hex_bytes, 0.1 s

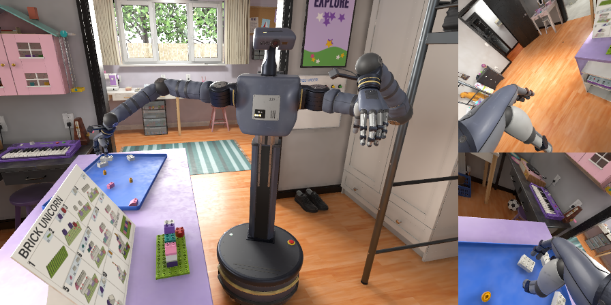R -670 526 1325, 0 100 -1, -83 1 55, 51, tips 15 14 125, 24 80 126, 6 80 125, -10 40 66, -22 39 60. L 393 242 766, 0 100 0, 20 0 98, 96, tips 15 12 123, 21 -106 124, 4 -106 125, -13 -107 122, -28 -104 102. Base. Camera 614, 0 36 93, 100 0 0

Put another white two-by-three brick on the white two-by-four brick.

7DB88D87F80A7F3838773800800800800800800800800800800800800800800800800800800800800800000800800800800800800800800800800800800800800800800800800
